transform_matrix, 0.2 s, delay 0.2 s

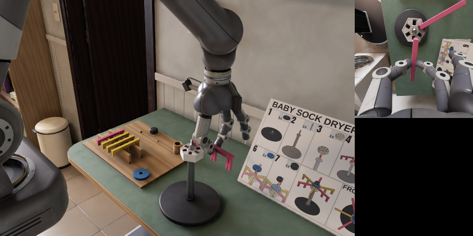R 516 -148 1094, 6 1 -100, 100 -3 6, 6, tips 0 -16 175, 30 94 176, 0 13 177, -30 94 176. Base. Camera -2 -524 1497, 63 62 -46, 70 -71 1
matrix: 0.025 0.998 0.060 0.516 1.000 -0.025 0.009 -0.148 0.011 0.060 -0.998 1.094; gripper: 0.006; thumb: 0.000 -0.016 0.175; index: 0.030 0.094 0.176; middle: 0.000 0.013 0.177; ring: -0.030 0.094 0.176
base: 0.000 0.000 0.000

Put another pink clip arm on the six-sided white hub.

matrix: 0.026 0.997 0.067 0.517 1.000 -0.026 0.000 -0.148 0.002 0.067 -0.998 1.082; gripper: 0.000; thumb: 0.000 -0.005 0.170; middle: 0.000 -0.006 0.168
